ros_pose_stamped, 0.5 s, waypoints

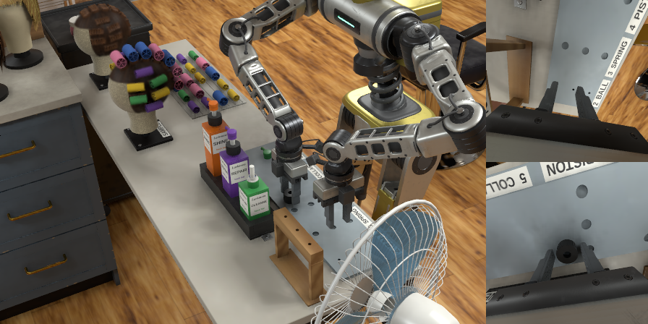R 326 70 811, 0 0 -100, 0 100 0, 50. L 317 293 877, 0 0 -100, -100 0 0, 35. Base. Camera 1038 1428 1979, -32 -76 -57, -90 44 -7
right_pose: {position: {x: 0.3256, y: 0.0698, z: 0.8107}, orientation: {x: 0.001, y: 1.000, z: 0.000, w: 0.002}}
right_gripper: {position: 0.0496}
left_pose: {position: {x: 0.3172, y: 0.2932, z: 0.8766}, orientation: {x: -0.709, y: 0.706, z: 0.000, w: 0.001}}
left_gripper: {position: 0.0348}
base: {forward: 0.0000, left: 0.0000, turn_left: 0.000}

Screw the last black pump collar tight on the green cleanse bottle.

right_pose: {position: {x: 0.3254, y: 0.0703, z: 0.8097}, orientation: {x: 0.002, y: 1.000, z: 0.000, w: 0.002}}
right_gripper: {position: 0.0316}
base: {forward: -0.0002, left: 0.0000, turn_left: 0.000}
